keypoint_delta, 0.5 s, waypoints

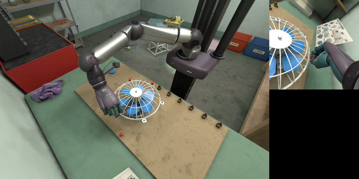R -100 480 286, 5 100 -9, 58 -10 -81, 4, tips 15 38 124, 25 55 125, 5 58 125, -10 40 63, -21 40 57. Base. Camera 626, -2 76 65, 100 3 0

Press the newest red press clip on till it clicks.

R500500500503499496498500503t502524489i496487494m500486493r500500495l500500497 B500500500
